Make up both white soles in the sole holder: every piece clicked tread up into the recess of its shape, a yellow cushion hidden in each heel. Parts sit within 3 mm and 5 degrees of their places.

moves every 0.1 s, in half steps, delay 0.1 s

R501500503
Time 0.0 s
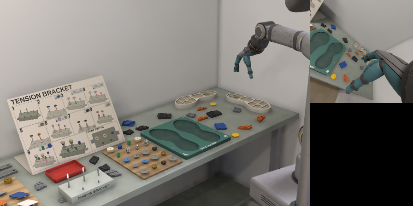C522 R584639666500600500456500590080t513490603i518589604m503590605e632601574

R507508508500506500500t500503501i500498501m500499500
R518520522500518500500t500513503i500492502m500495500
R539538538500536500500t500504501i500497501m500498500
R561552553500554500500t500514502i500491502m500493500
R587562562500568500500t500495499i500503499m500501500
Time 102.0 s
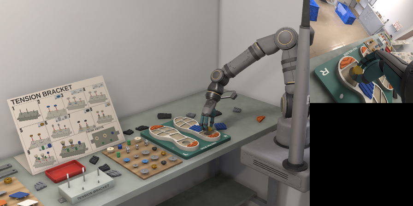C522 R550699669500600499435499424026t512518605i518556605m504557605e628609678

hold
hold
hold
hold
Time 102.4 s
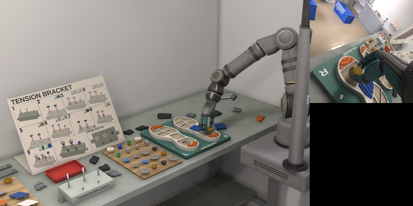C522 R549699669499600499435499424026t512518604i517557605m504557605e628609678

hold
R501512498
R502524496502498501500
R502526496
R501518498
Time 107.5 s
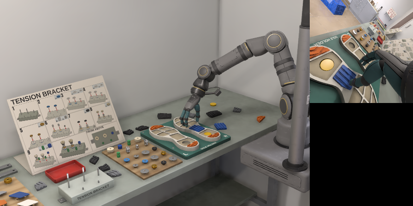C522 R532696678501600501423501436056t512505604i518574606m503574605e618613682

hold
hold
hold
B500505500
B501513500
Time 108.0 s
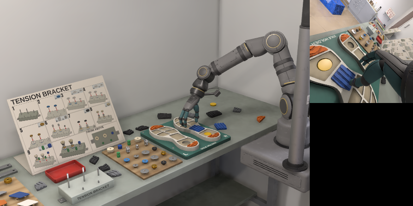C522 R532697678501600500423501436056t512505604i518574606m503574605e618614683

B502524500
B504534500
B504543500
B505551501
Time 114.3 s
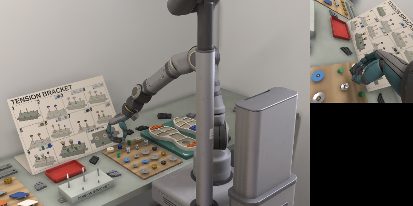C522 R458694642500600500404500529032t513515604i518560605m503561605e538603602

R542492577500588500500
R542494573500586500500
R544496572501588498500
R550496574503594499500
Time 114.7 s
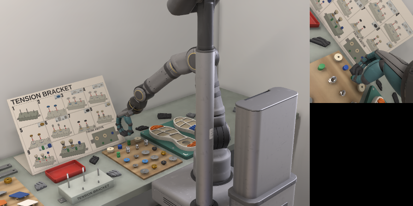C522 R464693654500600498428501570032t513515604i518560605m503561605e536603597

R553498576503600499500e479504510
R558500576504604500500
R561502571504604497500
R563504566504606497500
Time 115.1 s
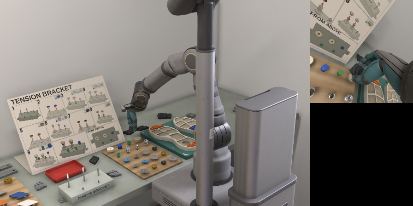C522 R472693665499600498473501596032t513515604i518560605m503561605e534603598

R567508558502606496500
R570512549502606496500t499512498m501496500
R572516539502604496500
R573520528502600496500
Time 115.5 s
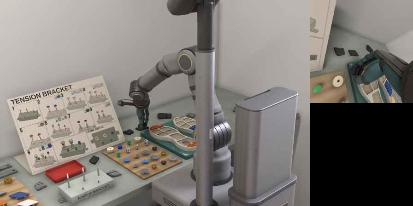C522 R483694674499600499529501596032t512515604i518560605m503561605e529605603

R569522519501592498500
R560524510501576498500
R547524504501558498500t502512498m500495498
R530518499501536498500
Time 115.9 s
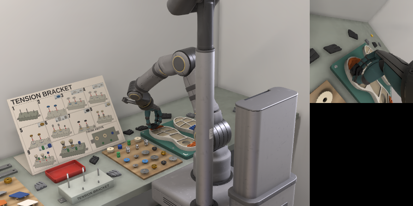C522 R493697676499600500570501571032t511515604i518560605m504562606e525608609

hold
hold
hold
R502500501
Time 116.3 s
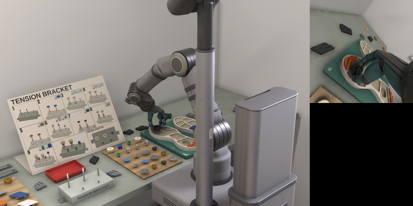C522 R496699676500600500578500563033t512515604i518560605m504561605e523609611

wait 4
R500508500497494496500
R498516499496488494500
R498520499
hold
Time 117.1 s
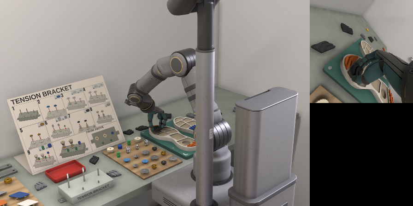C522 R496700676502600499576499565033t512515604i518560605m504562605e523610611

R500508500
hold
hold
hold
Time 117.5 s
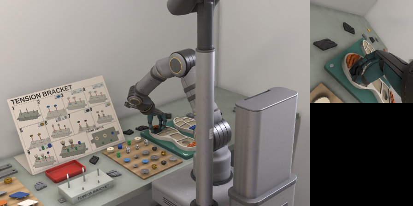C522 R496702676503600499574499567033t512515604i518560605m504562605e522610611

Rt502512498i500493499m499495499
hold
hold
Rt500506499i500496499m500497499
Rt499500500i500500499m501500500
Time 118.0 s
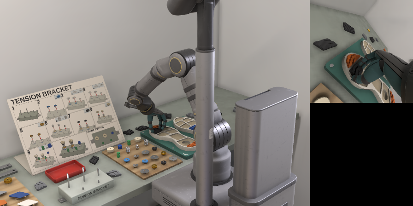C522 R496702676503600499574499567033t513515605i518560605m503561605e522610611

R499500502t499499500i500501500m501501500
Rt500499500i500502500m500502500
Rt500498500i500502500m500503500
Rt500498500i500503500m500503500
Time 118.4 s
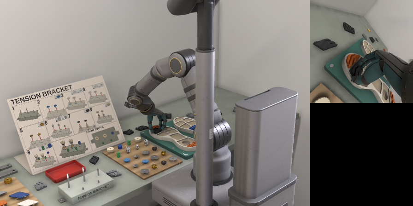C522 R496702676503600499574499567036t512513605i518562605m504563606e522610612

Rt500496500i500504500m500504500
Rt500498500i500504500
Rt500499500
Rt500501500
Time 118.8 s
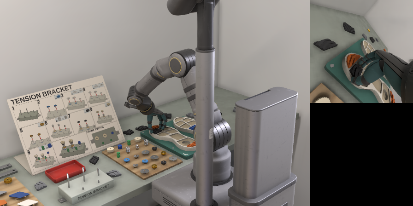C522 R495702676503600499574499567043t512510605i518566605m503567606e522610612

R502492501496500507500
R504478502489500517500
R501468498486500524500
R490468493487500522500
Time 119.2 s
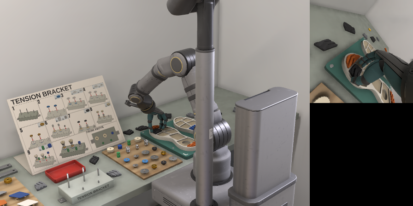C522 R496700676499600496574504567044t512511605i518567605m503568606e523610611

R477478484490500515500
R465490476
R465504476
R478518482499500502500
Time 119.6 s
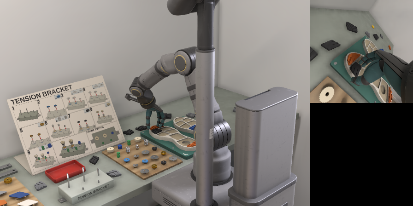C522 R492697673490599491574513566044t512511605i518567605m503568606e526608609

R488528492
R497532496
R500528500
R500526500
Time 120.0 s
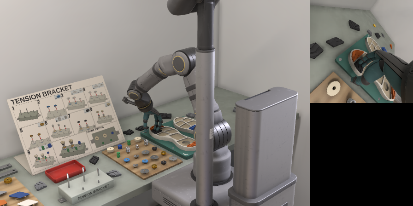C522 R490700672490599491574513566043t512511605i518566605m503567605e525608610

Ri499502501
R498520499m500502501
R498512499
R498498499i499504501m500503501
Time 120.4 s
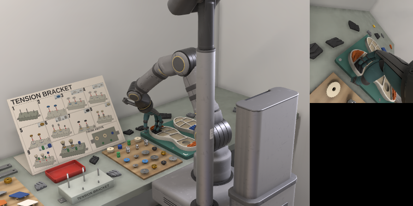C522 R490700672490599493574512567042t512511605i518565605m503566604e524609610

R498492499
R500492500m501503501
Rm501501501
Ri501500500m500499500
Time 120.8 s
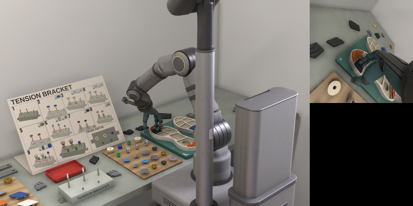C522 R490700671490599491574513566045t512511605i517569606m504569606e525609609

Ri501499500
hold
R498498499500498500500t500497500i500502500m500503500
R488490489500492500500t500494500i500506500m500506500
R471480474500484500500
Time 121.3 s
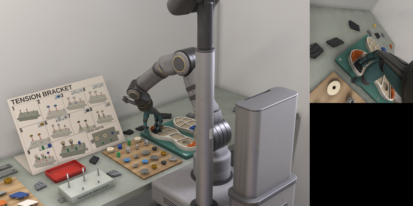C522 R490699671490599491573514567047t512510605i518569606m503569606e525608609

R444474452501470498500
R419474430504456497500
R397478410504444497500
R382482396504436497500
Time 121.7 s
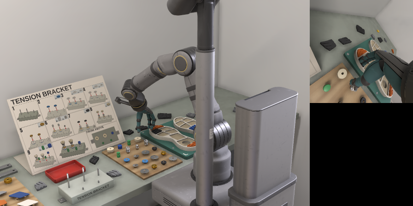C522 R481696664492599490562512578056t512505605i518574606m503574606e525607606

R376486390504432497500
R372488386505430498500
R372492386505430498500
R372494386504430500500
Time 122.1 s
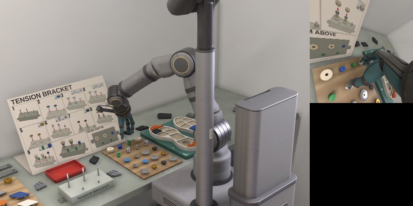C522 R462693647497600491530509595056t512505605i518574606m503574606e523606601

R372496386504430500500
R372498386504430502500
R372500386505430503500e452524498
R372502386505430503500
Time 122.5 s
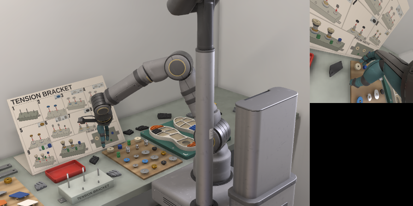C522 R442693629501600493493507600056t512505605i518574606m503574606e517608599

R372502386505430503500
R372504384505430503500
R373508387504430504500
R375510388504430504500
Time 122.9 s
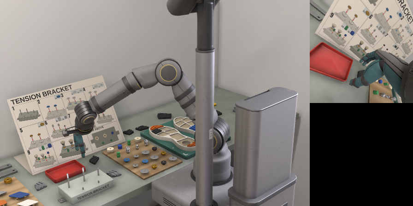C522 R422693611502600497457504590056t512505605i518574606m503574606e508613599

R381514395503432504500
R390518402503438504500
R410524421502450505500
R433526442502462505500
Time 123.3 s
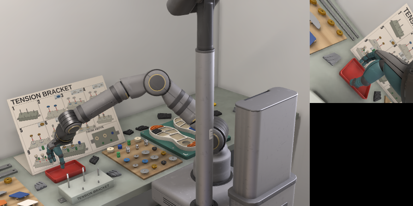C522 R404696594502600500428502570056t512505605i518574606m503574606e498622597

R461520467
R480512486
R493504496499496502500
hold
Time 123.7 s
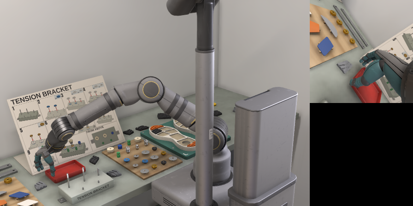C522 R397699588500600501420500560056t512505605i518574606m503574606e492628595

hold
hold
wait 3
R487514495500496500500
R471528490500494500500
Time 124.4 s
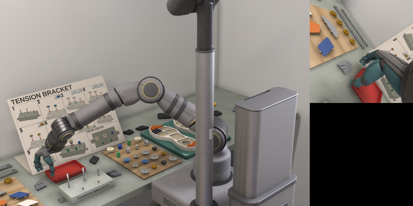C522 R397699588500600500420500560056t512505605i518574606m503574606e492628595

R464542482
R468548479
R481548484
R490542493
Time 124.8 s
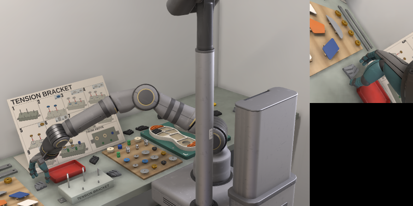C522 R392705586500600500418500557056t512505605i518574606m503574606e488634593

R496530498
hold
hold
hold
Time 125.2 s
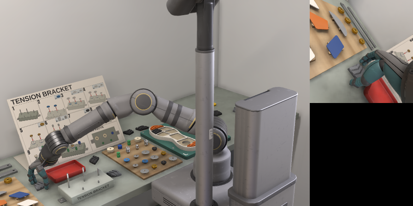C522 R391710585500600500418500557056t512505605i518574606m503574605e486637592

R502498501498500499500t500503500i500499500m500497500
R502496501t500508500i500494500m500491500
Rt500512500i500490500m500488500
Rt500511500i500490500m500488500
Rt500510500i500489500m500489500
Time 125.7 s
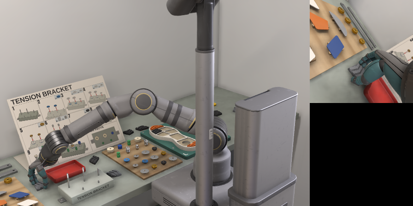C522 R391710585500600500418500557040t512514605i518567606m503565606e486637592

Rt500500499i500499499m500499499
Rt500504499i500499499m500498498
Rt501509498i500498499m500498498
R503486504t501511498i500495499m500497499
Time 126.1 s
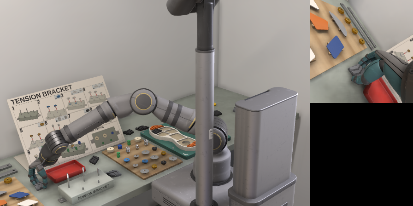C522 R391710585500600500418500557036t513514604i518563605m503563605e486637592

R504464504500498500500t500511498i500494499m500495499e508486511
R522442518500490500500i499493499m501494499
R554430540500478500500
R587432566500464500500
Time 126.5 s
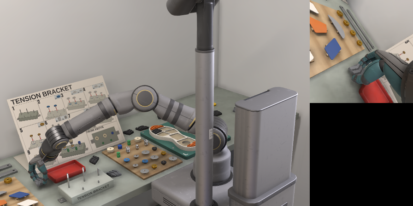C522 R392704586500600500417500556034t513516604i518562605m503563605e487635594

R617442588500452500500
R635454602500444500500
R645466607500440500500
R648472611501440498500
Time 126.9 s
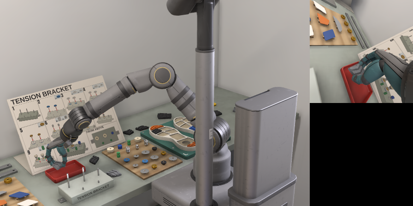C522 R409695599500600500406500533034t513515604i517562605m504563605e503619604

R648480611501438498500e646464576
R648484611501438498500e645488586
R645488611498438499500e650518602
R645486611498438499500e655548614
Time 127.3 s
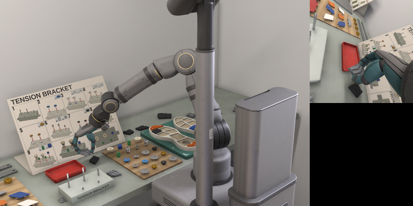C522 R432693616501600501400501501034t513515604i517562605m504563605e525611615

R645486611497438501500
R645486611499438502500
R647490612499438502500
R647496612500436500500
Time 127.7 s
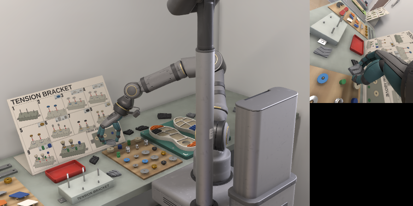C522 R454691633500600500405500469034t513515604i517562605m504563605e549619632

R647500612498436499500
R647506612498436499500
R647512612498438499500
R645518609498440499500
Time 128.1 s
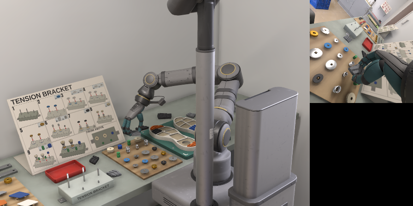C522 R476691650500600501420500440034t512515604i517562605m504563605e566634639

R637524602498442499500
R620532587499450497500e514552516
R593538569499460497500
R562536545499474497500
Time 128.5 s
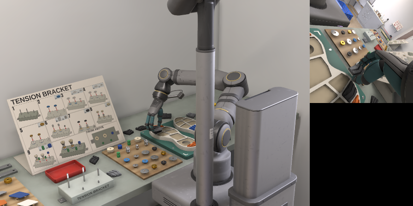C522 R496695665499600500441500419034t512515604i517562605m504563605e572643641

R532526525
R515514510
hold
hold
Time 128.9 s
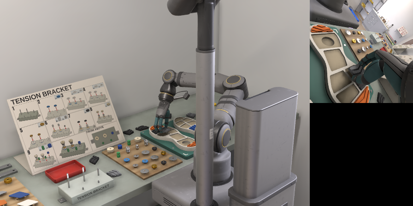C522 R502699669500600500448500414034t512515604i517562605m504563605e572647643

hold
hold
hold
R497500501
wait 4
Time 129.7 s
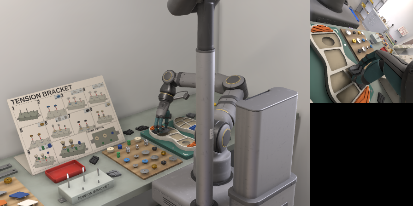C522 R502699669500600500448500414035t512515604i518562605m503563605e572647643

hold
Ri501495499m499495499
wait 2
R499508497501496503500
R500516496502494505500
R500518496
R501514498500496504500
hold
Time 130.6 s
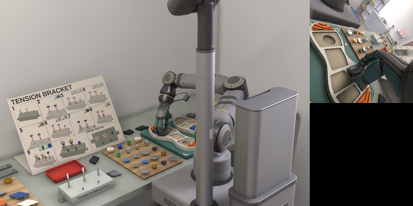C522 R502701669498600500450499413035t512515604i518562605m503563605e573648643

hold
hold
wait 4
Rt500505500i500497500m500497500
Rt500499500i500499500m500499500
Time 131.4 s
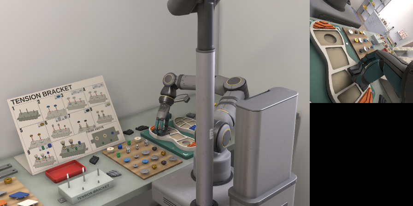C522 R502702669497600500451499413035t512515604i518562605m503563605e573649643

Ri500501500m500501500
Rt500499500i500502500m500502500
Rt500499500i500503500m500503500
Rt500498500i500503500m500503500
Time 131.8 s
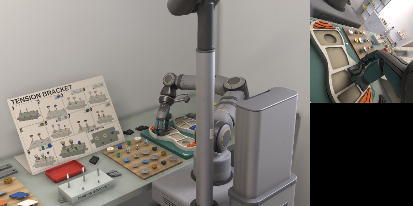C522 R502702669497600500451499413038t512513604i519563605m503564606e573649643

Rt500497500i500504500m500504500
hold
Ri499503500
Rm501501499
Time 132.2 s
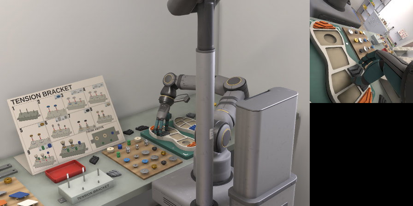C522 R502702669497600500451499413045t512510604i519568605m503569606e573649643

R498492499504500496500
R496478498515500488500
R499468502522500484500
R505468512522500484500
R516478526515500488500
